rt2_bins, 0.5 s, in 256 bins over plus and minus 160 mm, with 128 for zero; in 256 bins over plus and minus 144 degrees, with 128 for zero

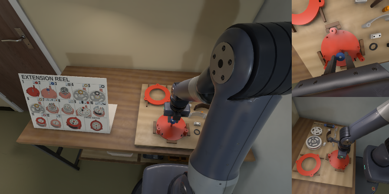R 376 48 886, 0 0 -100, 0 -100 0, 29. Base. Camera 16 159 1511, 62 5 -78, 7 -100 0

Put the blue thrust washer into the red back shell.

0 128 127 115 128 128 128 254 128 128 128
